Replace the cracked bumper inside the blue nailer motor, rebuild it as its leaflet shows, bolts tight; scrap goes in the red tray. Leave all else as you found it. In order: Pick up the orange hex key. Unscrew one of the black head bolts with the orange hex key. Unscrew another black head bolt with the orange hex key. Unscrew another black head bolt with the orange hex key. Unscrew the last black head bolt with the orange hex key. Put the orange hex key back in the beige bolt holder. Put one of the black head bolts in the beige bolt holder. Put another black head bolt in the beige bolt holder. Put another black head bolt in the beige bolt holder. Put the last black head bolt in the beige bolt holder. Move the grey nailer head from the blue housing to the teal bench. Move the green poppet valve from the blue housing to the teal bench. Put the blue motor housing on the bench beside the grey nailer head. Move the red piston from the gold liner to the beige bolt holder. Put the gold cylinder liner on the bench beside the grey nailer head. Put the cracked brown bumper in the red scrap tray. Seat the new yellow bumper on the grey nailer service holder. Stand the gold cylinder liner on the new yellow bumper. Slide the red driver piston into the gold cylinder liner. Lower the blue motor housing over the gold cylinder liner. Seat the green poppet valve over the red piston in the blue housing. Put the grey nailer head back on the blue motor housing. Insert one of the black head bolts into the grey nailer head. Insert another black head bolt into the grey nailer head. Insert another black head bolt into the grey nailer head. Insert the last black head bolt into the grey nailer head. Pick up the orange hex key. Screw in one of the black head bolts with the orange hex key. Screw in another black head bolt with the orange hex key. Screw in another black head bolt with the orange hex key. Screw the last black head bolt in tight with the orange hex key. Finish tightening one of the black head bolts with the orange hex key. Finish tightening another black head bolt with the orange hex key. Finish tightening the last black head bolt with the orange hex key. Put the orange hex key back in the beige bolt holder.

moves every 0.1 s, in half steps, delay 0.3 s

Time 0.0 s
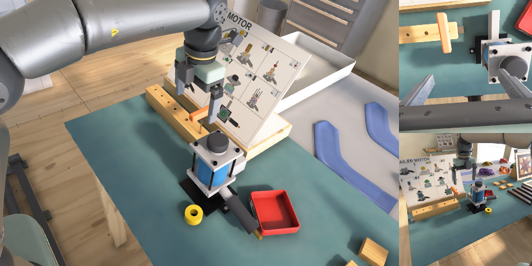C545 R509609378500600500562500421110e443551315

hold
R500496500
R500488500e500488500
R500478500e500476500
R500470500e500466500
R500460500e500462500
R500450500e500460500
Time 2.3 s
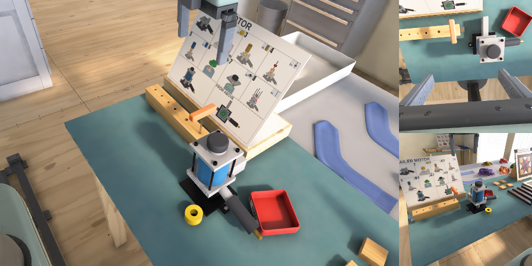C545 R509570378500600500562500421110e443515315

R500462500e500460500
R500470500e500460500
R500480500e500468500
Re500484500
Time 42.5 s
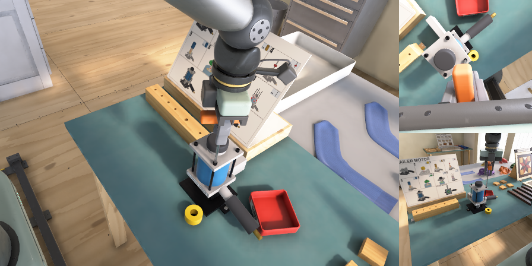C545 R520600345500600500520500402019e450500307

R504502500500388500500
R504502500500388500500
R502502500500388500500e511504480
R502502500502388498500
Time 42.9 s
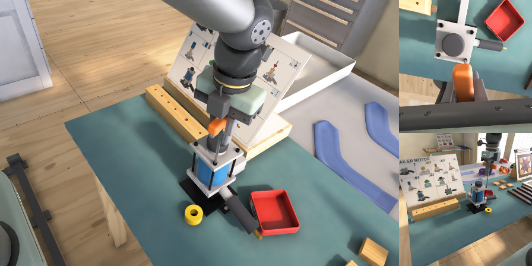C545 R521600345500600500587500451019e451500304

R502502502502388500500
R502502502500388500500
R502502502500388500500
R502502502500388500500
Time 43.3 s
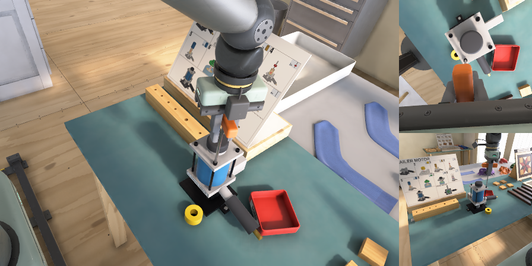C545 R521600345500600500594500533019e453501301

R502502502500388500500
R500502502500388500500
R500500502502396500500
R500494502500434500500
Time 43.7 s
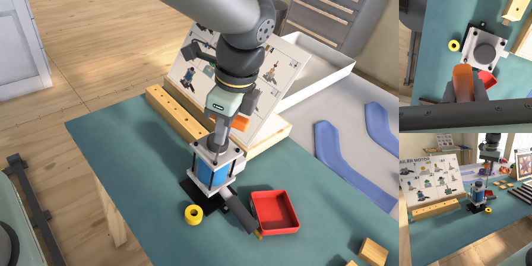C545 R522600345500600500537500593019e455502298

R500488500500484500500
R500490500500546500500
R500496498500594500500
R500500498500612500500
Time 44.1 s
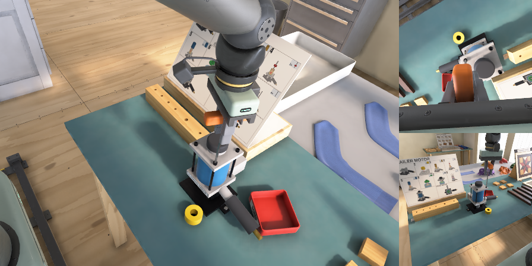C545 R522600346500600500468500595019e457502295

R500500498500616500500
R500500498500616500500
R498500498500616500500
R498500498500616500500
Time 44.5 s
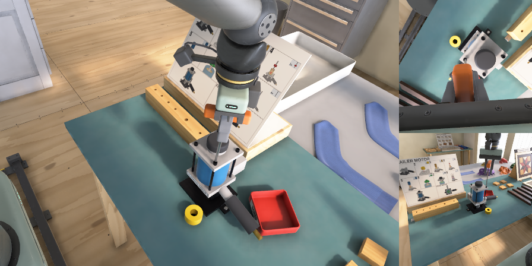C545 R522598345500600500524500597019e455501297

R498500498500616500500
R498500500500616500500
R496500500500616500500
R498500500500616500500
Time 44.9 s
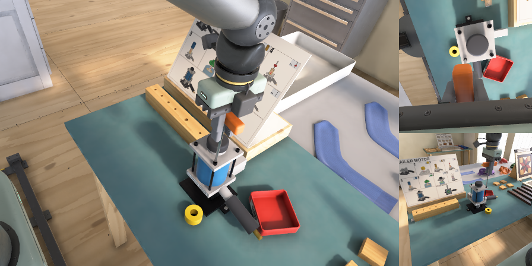C545 R521598345500600500590500543019e452501301

R498500502500616500500
R498500502500616500500
R498500502500616500500
R500500502500616500500
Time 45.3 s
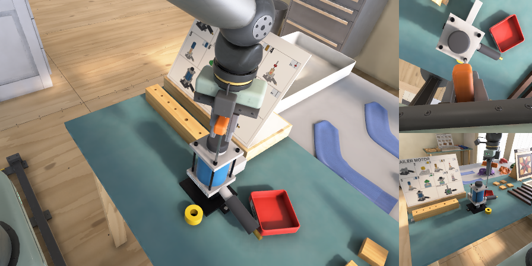C545 R521599345500600500590500457019e450500304

R500500502500616500500
R500500502500618500500
R500500502500618500500
R502500502500616500500
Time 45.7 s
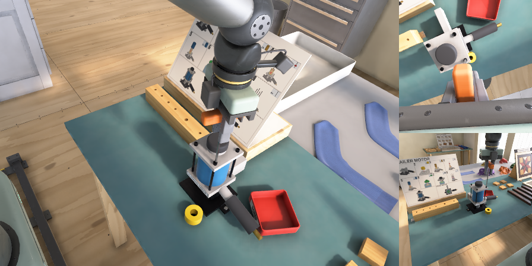C545 R521599345500600500525500403019e449500307

R502500502500616500500
R502500502500616500500
R502500502500616500500e498500506
R502500500500616500500
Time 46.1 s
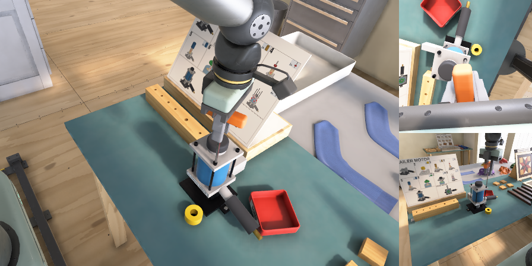C545 R521599346500600500440500420019e448500310

R502502498500610498500
R500506502500568498500
R500510502
R500508500500504500500
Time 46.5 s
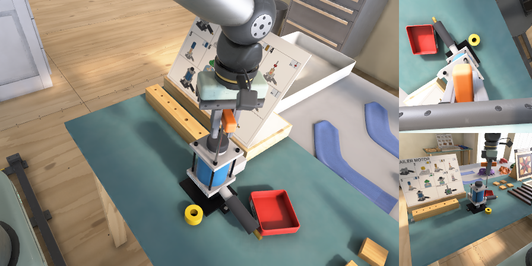C545 R521599346500600500400500495019e448500312

R500502500
hold
hold
R500502500500450500500
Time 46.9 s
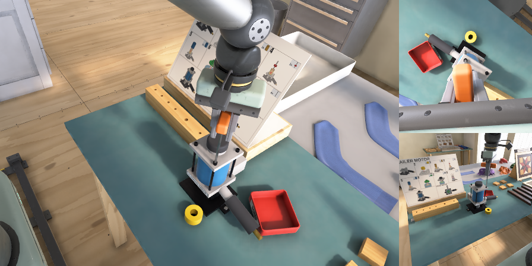C545 R521600346500600500403500526019e447501313

R498502500500400500500
R498502498500384500500
R498502498500382500500
R500502498500382500500
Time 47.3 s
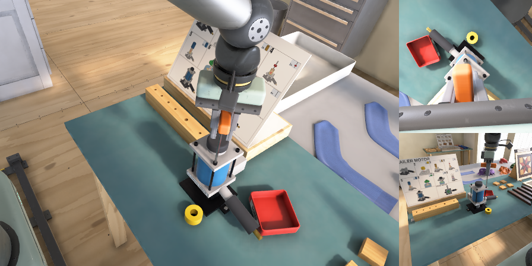C545 R521600346500600500400500501019e447501313

R500502498500382500500
R500502498500382500500
R500502498500382500500
R500502498500382498500
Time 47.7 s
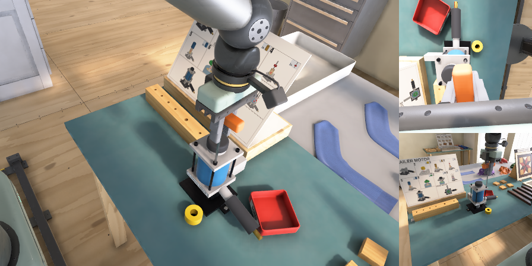C545 R520600346500600500436500423019e448500310

R500502498500382498500
R502502498500382500500
R504502498500382500500
R502502498500382498500
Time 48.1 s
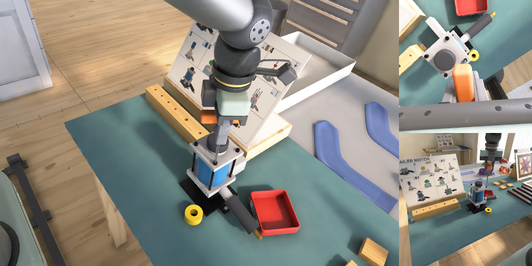C545 R520600345500600500519500402019e449500307

R502502500500384498500
R504502500500384500500e514502482
R504502500500382500500
R504502500502382500500
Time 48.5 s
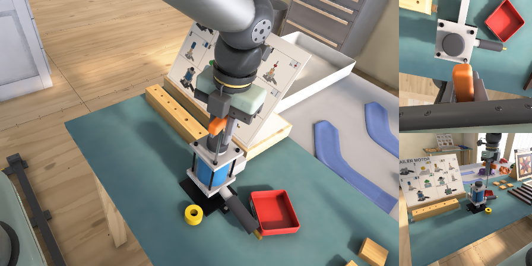C545 R521600345500600500588500453019e451500304

R502502502502384500500
R502502502500384500500
R502502502500384500500
R502502502502384500500
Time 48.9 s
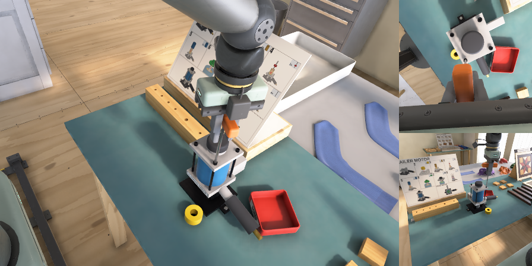C545 R521600345500600500592500538019e453501301

R502502502502384500500
R500502504500382500500
R500500504500392500500
R500494502500432500500
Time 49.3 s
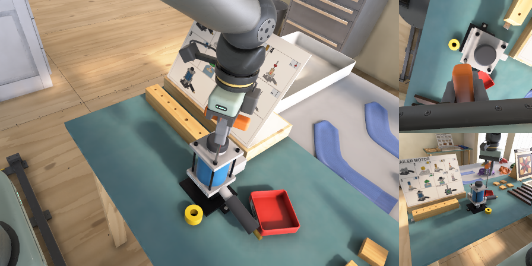C545 R522600345500600500529500596019e456501298

R500488500502484500500
R500490498500546500500
R500496496500594500500
R500500500500612500500
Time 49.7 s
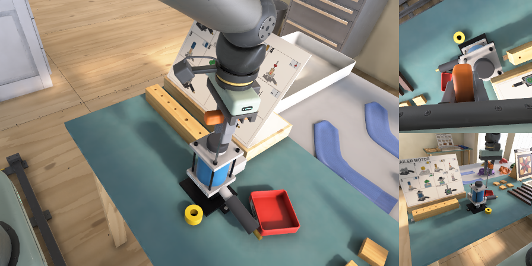C545 R522599346500600500468500595019e457502295

R500500498500616500500
R500500498500616500500
R498500498500616500500
R498500498500616500500
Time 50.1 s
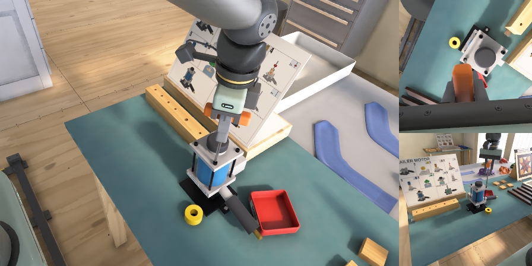C545 R522598345500600500535500594019e455501297

R498500500500616500500
R498500500500616500500
R496500500500616500500
R496500500500616500500
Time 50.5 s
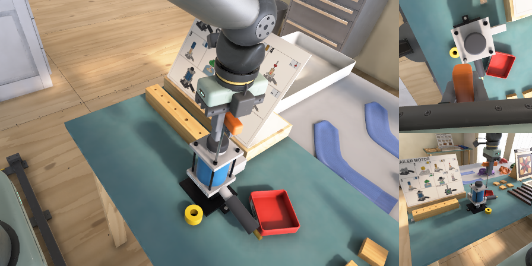C545 R521598345500600500595500533019e453500301

R498500502500616502500
R498500502500616502500
R500500502500618500500e496500506
R500500502500616500500
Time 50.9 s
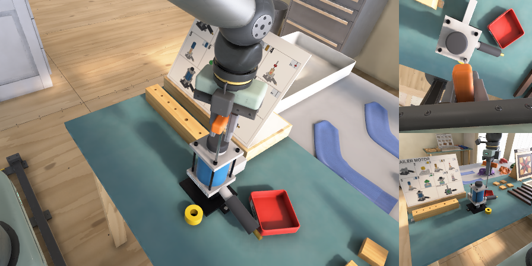C545 R521598345500600500585500448019e450500304

R500500502500616500500
R500500504500616500500
R500500502500616500500
R502500502500616500500
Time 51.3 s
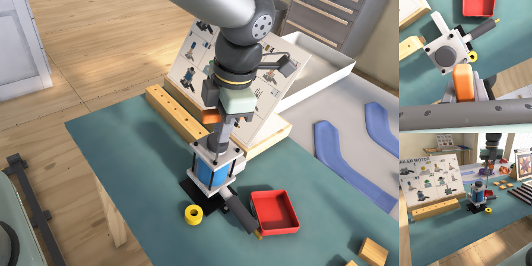C545 R521599345500600500514500401019e450500306

R502500502500618500500
R500500502500618500500
R502500500500616500500
R502500500500616500500
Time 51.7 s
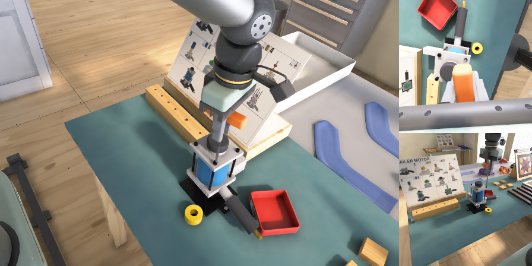C545 R521599346500600500432500427019e448500309

R502500500500608500500
R500506500500568500500
R500510500
R502508500
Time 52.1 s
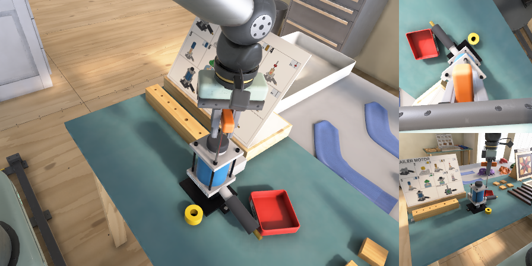C545 R521599346500600500400500506019e447500312

R500502500
R500502500500500500500
hold
R500502500500492500500
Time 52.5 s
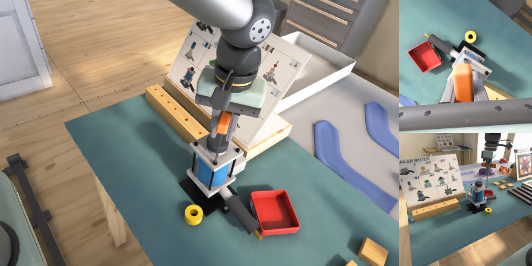C545 R521600346500600500403500525019e447501313

R500502500500450500500
R498502500500406500500
R498502500500388500500
R498502498500384500500
R498502498500382500500
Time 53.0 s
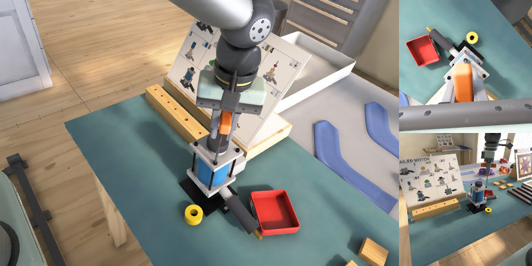C545 R521600346500600500400500500019e448500312

R498502498500382500500
R500502498500382500500
R500502498500382500500e510500482
R500502498500382498500
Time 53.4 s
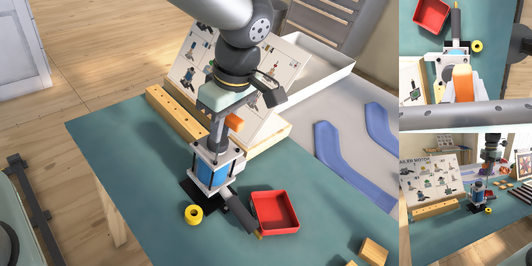C545 R520600346500600500435500424019e448500310

R502502498500382498500
R502502498500382500500
R504502498500382500500
R502502498500382500500
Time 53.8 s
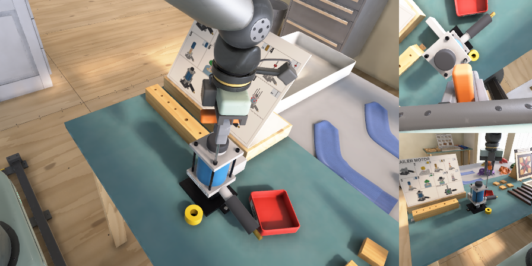C545 R520600345500600500519500402019e450500306

R502502500500382498500
R504502500500384500500
R504502500502384500500
R504502500502384500500
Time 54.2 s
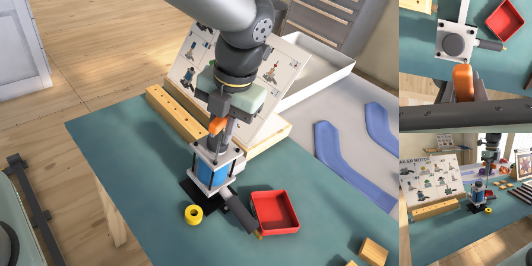C545 R521600345500600500588500453019e452500304

R502502502502384498500
R502502502500384498500
R502502502500384500500e515506478
R502502502500382500500
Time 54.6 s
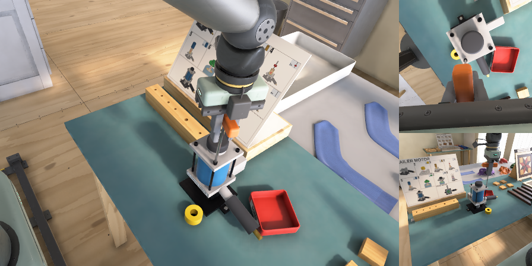C545 R521600345500600500593500538019e453501301

R502502502502382500500
R500502502500384500500
R500500502500392500500
R500494502500432500500
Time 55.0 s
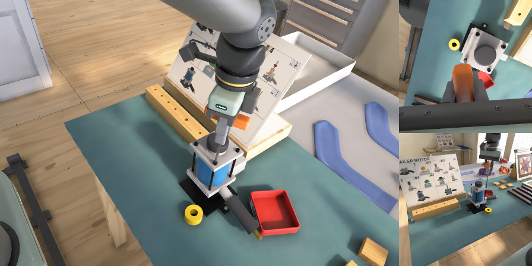C545 R522600345500600500529500596019e456502297

R500488500500484500500
R500490500500546500500
R500496498500594500500
R500500498500614500500
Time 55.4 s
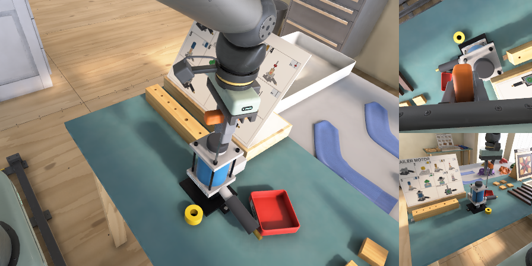C545 R522599346500600500468500595019e458503293

R500500498500616500500
R500500498500616500500
R498500498500616500500
R496500498500616500500
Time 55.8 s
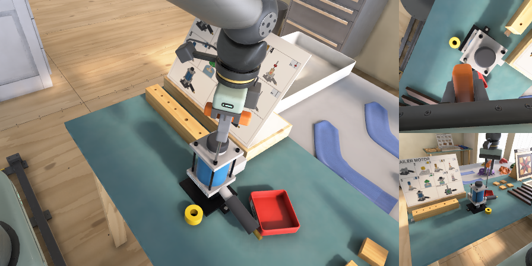C545 R522598345500600500535500594019e456501296

R498500498500616500500
R498500500500616500500
R498500500500616500500
R498500502500616500500
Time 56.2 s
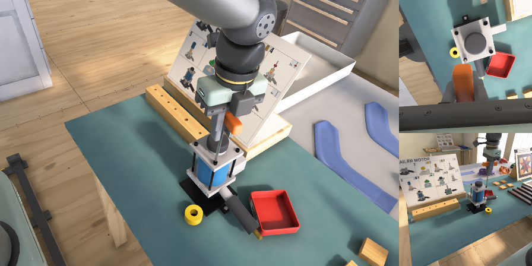C545 R521598345500600500595500532019e453501300

R498500502500616500500
R498500502500616500500
R498500502500616500500
R500500502500616500500
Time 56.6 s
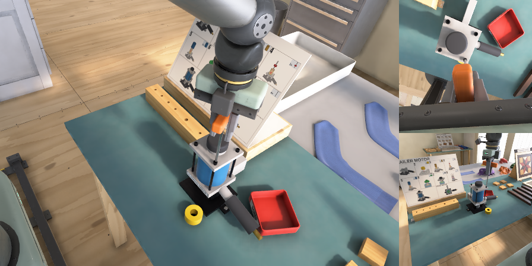C545 R521598345500600500585500448019e451500303

R500500502500616500500
R500500502500616500500
R500500502500616500500
R500500502500618500500
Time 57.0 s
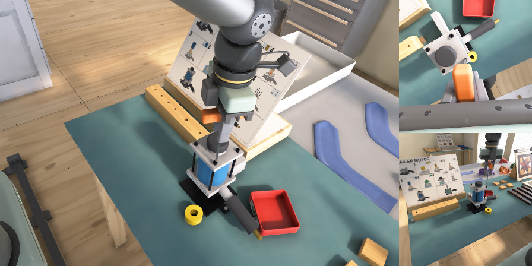C545 R521598345500600500514500401019e449500306

R502500502500618500500
R502500502500616500500e500500506
R502500502500616500500
R502500500500616500500
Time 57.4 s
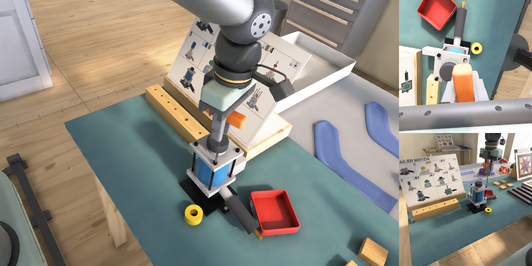C545 R521598346500600500432500427019e448500309

R502502502500608498500
R502506500500568498500
R500510498500524500500
hold
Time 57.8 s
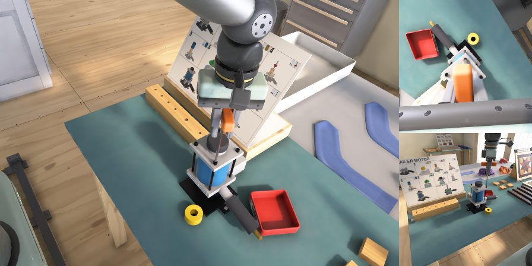C545 R521598346500600500400500506019e448500311

hold
R500502500500450500500
R498502500500402500500
R498502500500384500500
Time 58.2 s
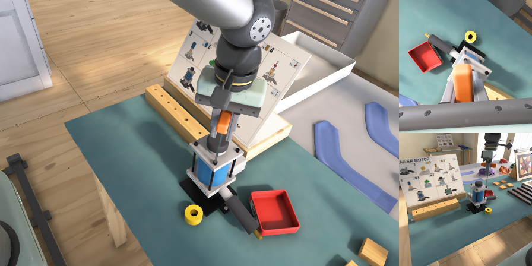C545 R521600346500600500403500525019e448500312

R498502498500382500500
R498502498500384500500
R498502498500384500500
R500502498500382500500
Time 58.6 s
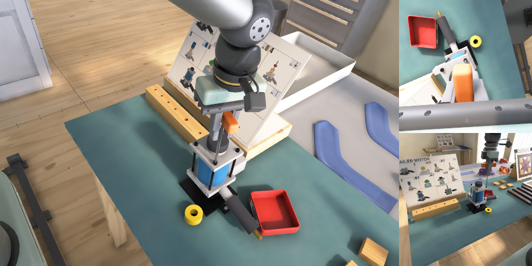C545 R521600346500600500409500458019e448500310

R500502498500382500500
R500502498500382498500
R502502498500382498500
R502502498500382500500
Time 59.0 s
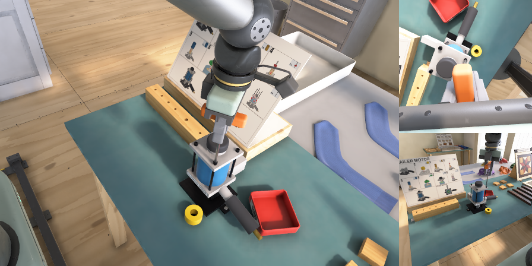C545 R520600346499600500475500403019e449500308

R502502498500382500500
R502502498500382498500e509502480
R502502500500384498500
R504502500500384500500
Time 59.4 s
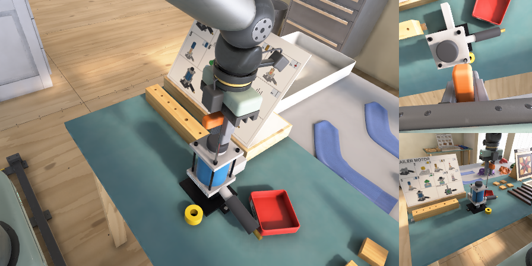C545 R520600345499600500559500419019e451500305

R504502500500384500500
R504502500502384500500
R504502502502384500500
R502502502500384500500
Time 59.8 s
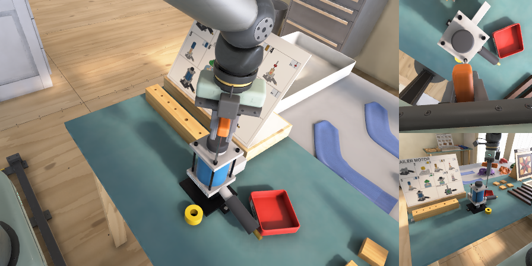C545 R521599345500600499600500495019e453501301

R502502502500382498500
R502502502502382500500
R502502502500384500500
R500502504500384500500
